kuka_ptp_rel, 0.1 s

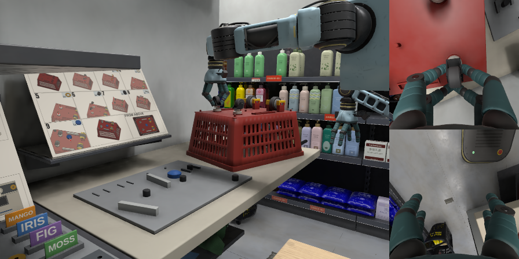R joints -12 15 7 126 18 -114 -87, 334 -302 46, 0 0 -100, 0 100 0, 112, tips 19 -66 131, 19 66 131, -19 66 131, -19 -66 131. L joints 85 31 -79 66 -98 95 114, 589 207 216, 0 -1 -100, 17 98 -1, 19, tips 19 17 130, 19 -17 130, -19 -6 126, -19 4 126. Torso joints 743. Base. Camera -363 887 303, 84 -51 -17, -52 -85 0

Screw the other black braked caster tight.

L: PTP_REL {A1 0.09, A2 0.16, A3 -0.25, A4 0.74, A5 0.19, A6 -0.11, A7 -10.28}
L: GRIP(3.8)
